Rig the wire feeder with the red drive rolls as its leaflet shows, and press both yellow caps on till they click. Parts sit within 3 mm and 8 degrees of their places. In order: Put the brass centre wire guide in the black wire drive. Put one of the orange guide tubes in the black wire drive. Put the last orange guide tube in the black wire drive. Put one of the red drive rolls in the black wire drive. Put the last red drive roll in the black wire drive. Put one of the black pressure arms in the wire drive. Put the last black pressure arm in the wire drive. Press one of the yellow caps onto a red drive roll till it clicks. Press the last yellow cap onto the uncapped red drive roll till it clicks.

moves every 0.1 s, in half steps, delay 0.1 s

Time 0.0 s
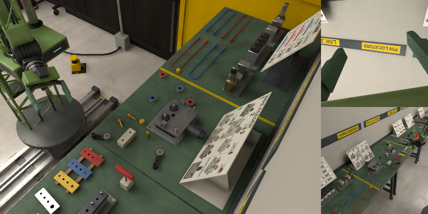C551 R411685396553530421574529561104e352559483

hold
R500496500
R500488500e500488500
R500478500e502478498
R500470500e502468498
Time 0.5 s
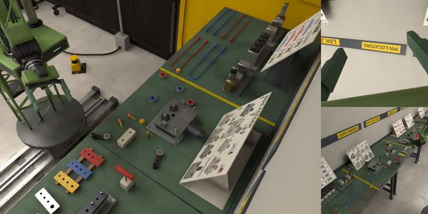C551 R411681396553530421574529561104e352557483

R500460500e498462502
R500450500e493454509
R500452500e495456507
R500458500e500460502
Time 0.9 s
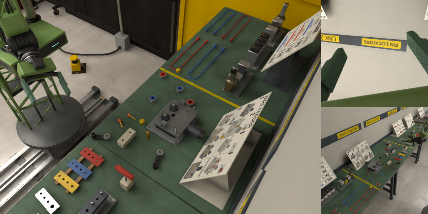C551 R411672396553530421574529561104e351547484

R500462500e502460498
R500458500e500458500
R500456500e498458502
R500462500e500460500
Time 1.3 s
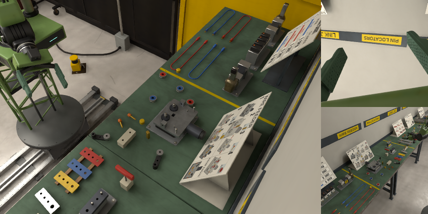C551 R411662396553530421574529561104e351538485

R500466500e504464497
R500462500e502462500
R500458502e500460502
R500458500e500460500
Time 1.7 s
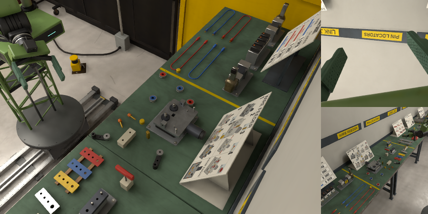C551 R411654396553530421574529561104e351529485

R500462500e502460498
R500460500e500460500
R500462500e500462500
R500464500e502462498
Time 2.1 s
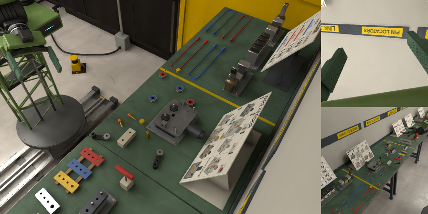C551 R411645396553530421574529561104e351520485

R500462500e500460500
R500460500e500460500
R500466500e503464495
R500476500e508470487
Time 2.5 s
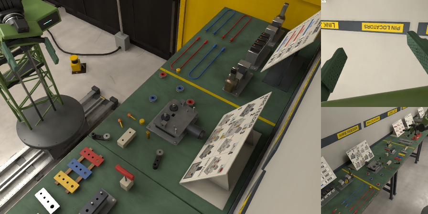C551 R411636396553530421574529561104e352512484

R500486500e507480491
hold
hold
hold
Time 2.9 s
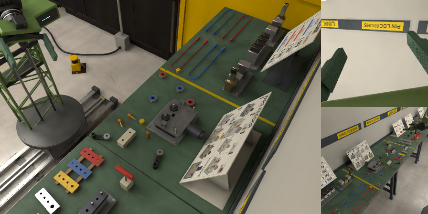C551 R411635396553530421574529561104e353510483

B500507505
B500521514
R505498503 B500534522
B501539525
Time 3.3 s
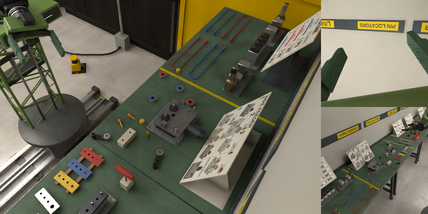C551 R422635407556530423572529564104e360509492

B502533522
B501519513
hold
hold
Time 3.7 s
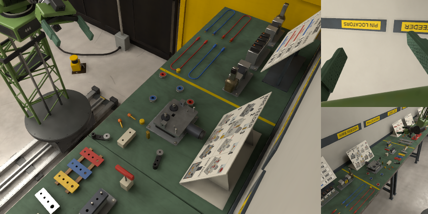C551 R435635421559530425569529566104e369509502

hold
hold
hold
hold
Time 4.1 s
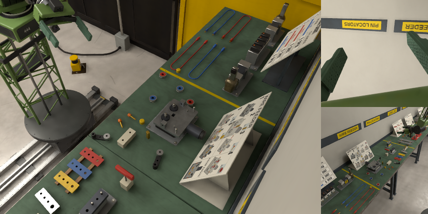C551 R434635420560530425569529566104e368509502

hold
hold
hold
R504502499498498502500
R510504498497496505500
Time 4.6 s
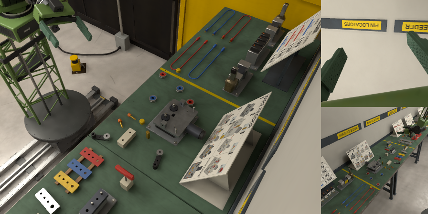C551 R434635420560530426568530567104e369510501

R516506497497492505500
R522508496495490507500
R526510498492488511500
R534512496490484514500
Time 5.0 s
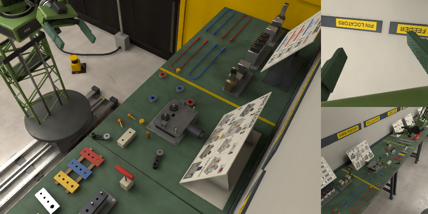C551 R439637419563530429561537570104e371511499

R538514496488480514500
R542518495486476516500
R548524498483474519500
R550526498481472519500
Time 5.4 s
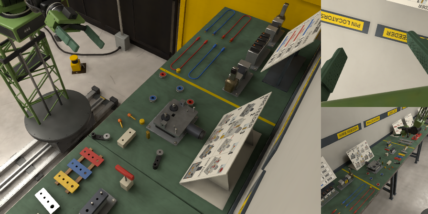C551 R449641418571532437543552574104e375515494

R553528499479470522500
R555532499477468522500
R557536501473464523500
R555540501471462523500
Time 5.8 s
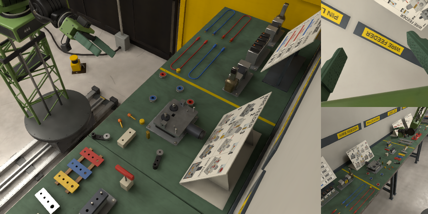C551 R461648418579534450514570570104e381521486

R553542503469460523500
R554546505467458524500
R553552503465456524500
R549554504465456522500
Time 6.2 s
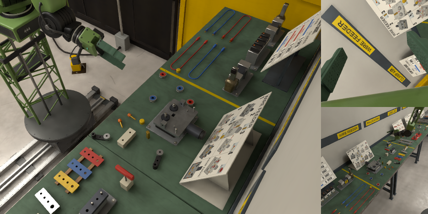C551 R475660419586540469476586545104e388529477

R546558507463454522500
R542562507461452521500
R538566508460450519500
R532568507459450519500
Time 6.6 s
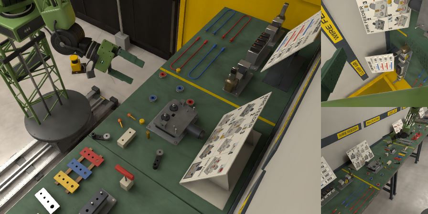C551 R483673420588546486454589509104e396539468

R527570506458448517500
R525572506458448515500
R521574503460448513500
R515574504459448511500
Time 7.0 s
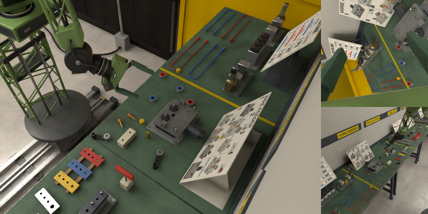C551 R488689422583555504451578461104e403551459

R510576500459448511500
R508576499461448508500
R504574497463448508500
R497574494464450506500
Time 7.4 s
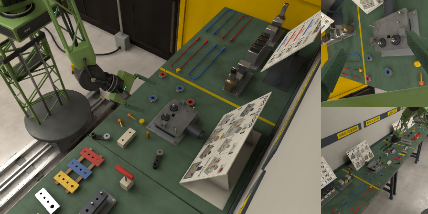C551 R490706421574564518470556423104e409563452

R497572492464452504500
R496570490466452504500
R494566491470454505500
R490564491472456505500
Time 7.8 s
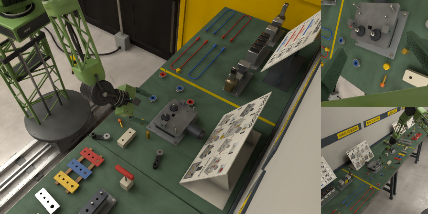C551 R489722419564572527502534406104e414575446

R490560489472458503500
R492556487476460502500
R492552487478464502500
R490548489480468501500
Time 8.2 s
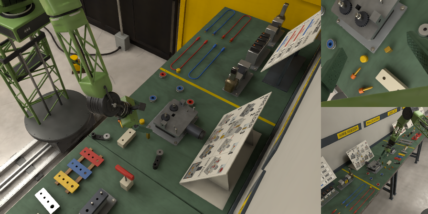C551 R487735417554578531532515406104e417584441

R490540489482470501500
R492538489486472500500
R494532491488476500500
R493526493488482500500
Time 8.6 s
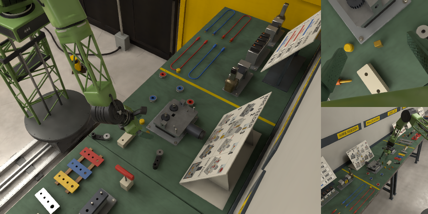C551 R485744414546583532553504415104e419591439

R493520493490486500500
R497516494494488501500
R499510496496492501500
hold
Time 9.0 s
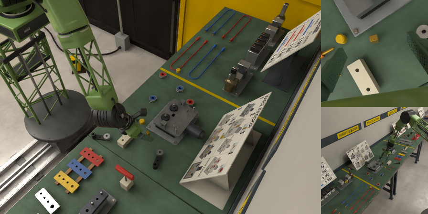C551 R484747413544584532559500419104e420593438

R498500500
hold
hold
hold
R516518514500500500460
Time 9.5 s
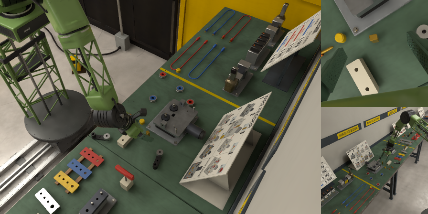C551 R484747413544584532559500419104e420593438

R529538526500502500460
R526550522500502500460
R512548512500500500460
R505540505500500500460
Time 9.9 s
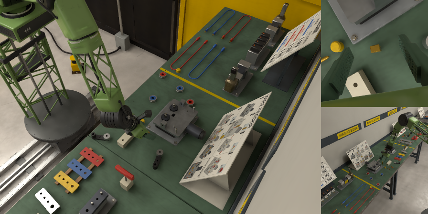C551 R489756418544584532559500419062e426601439

R505532503500500500467
R502516502
hold
hold
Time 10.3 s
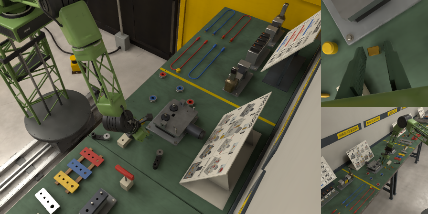C551 R490760418544584532559500419029e427604438

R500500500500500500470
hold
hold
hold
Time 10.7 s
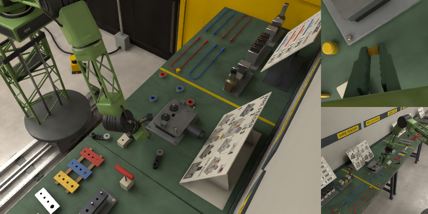C551 R490760418544584532559500419015e427604438

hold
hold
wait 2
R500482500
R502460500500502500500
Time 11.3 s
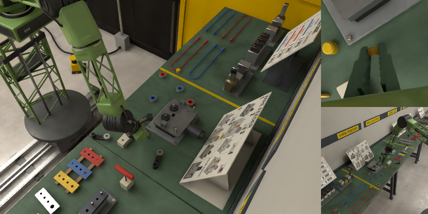C551 R490760418544584532559500419015e427603438

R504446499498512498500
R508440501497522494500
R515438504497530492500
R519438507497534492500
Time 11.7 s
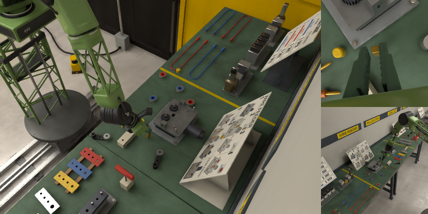C551 R492746418551583523545496411011e425591443

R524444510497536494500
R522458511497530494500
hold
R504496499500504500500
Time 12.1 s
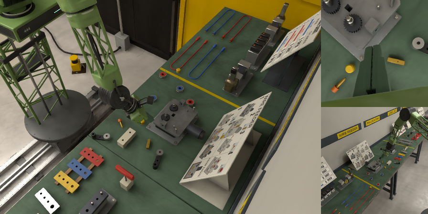C551 R496737421558581510527493404000e425582450

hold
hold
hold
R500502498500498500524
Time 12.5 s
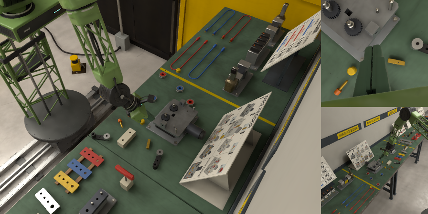C551 R496737420557581510526494404000e425581450

R499504492500490500500
R497508482502482498500
R496510476504472497500
R494512477504466497500
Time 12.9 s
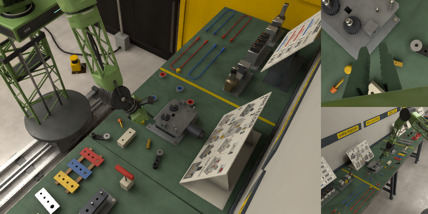C551 R495738417557581516536494407024e423586446

R494514477504464497500
R492514477504464497500
R493514481504462499500
R493512483504462499500
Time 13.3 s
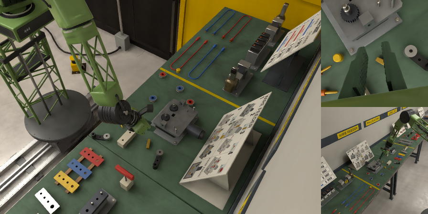C551 R494741412549579536563496423024e422595438

R493514481504464497500
R491512481504464497500
R491514483504464499500
R493516483504464499500
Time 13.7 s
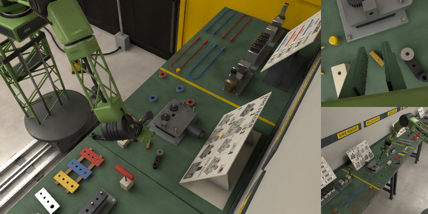C551 R492744408539578549580497441024e422606433

R491518483504464499500
R491518483504464499500
R489520484504464501500
R491524483504464501500
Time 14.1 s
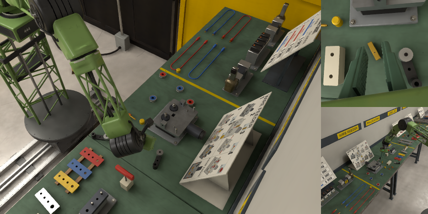C551 R490748404524576560594498465024e425619429

R492526487504466499500
R490528491502470500500
R493524497502478502500
R498518502502484502500
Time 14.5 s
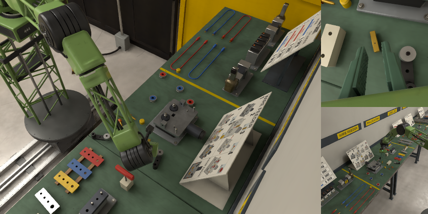C551 R488753402508575566599499489024e428632428

R498510502
hold
hold
R500502500
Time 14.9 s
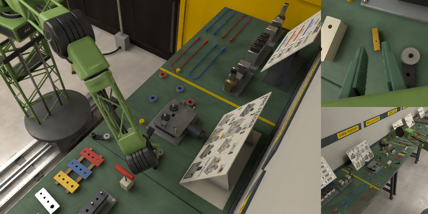C551 R487755402504574567600500494024e429634428

hold
hold
R502516510
R503532520500498500500
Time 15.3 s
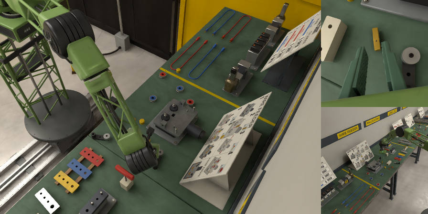C551 R488756402504574567600499494024e429635428

R503536520
R502532512
R501528508
R501524506
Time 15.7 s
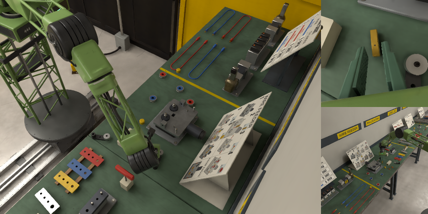C551 R488763406504574567600500495024e431639429

R500512502
R500504500
hold
R500500500500500498476
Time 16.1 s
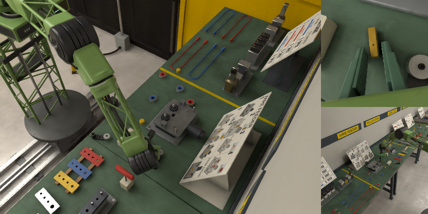C551 R488766406504574567600500495024e431640429

hold
hold
hold
hold
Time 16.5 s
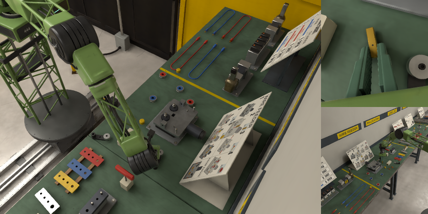C551 R488766406504574567600499495011e431640429

hold
hold
hold
R500480500
R500462500498502500500
